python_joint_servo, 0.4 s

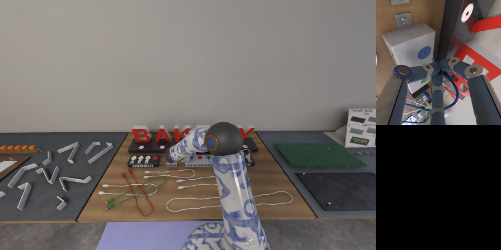R joints -9 35 26 112 -91 52 132, 591 124 85, 64 -36 -68, 57 -36 74, 3, tips 0 -6 143, 11 4 145, -11 5 145. Torso joints 521. Base. Camera 28 149 714, 82 -2 -58, -2 -100 0
arm.servo_j([-0.155, 0.612, 0.458, 1.961, -1.586, 0.910, 2.304])
arm.gripper.move(0.003)
arm.move_thumb(0.000, -0.006, 0.143)
arm.move_index(0.011, 0.004, 0.145)
arm.move_middle(-0.011, 0.005, 0.145)
torso.move(0.521)
base.move(0.000, 0.000, 0.000)

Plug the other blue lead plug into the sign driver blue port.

arm.servo_j([-0.154, 0.616, 0.456, 1.962, -1.592, 0.909, 2.307])
arm.gripper.move(0.006)
arm.move_thumb(0.000, -0.007, 0.144)
arm.move_index(-0.014, 0.000, 0.130)
arm.move_middle(0.013, 0.001, 0.130)
